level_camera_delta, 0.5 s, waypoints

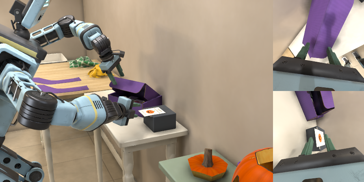R -14 484 1243, 52 29 80, 28 -95 16, 38. L -104 417 1525, 35 90 26, -51 42 -76, 58. Base. Camera 584, -1 30 95, 100 2 0

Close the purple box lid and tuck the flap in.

R501496502500499499500 L500501500500500500500 B500500500
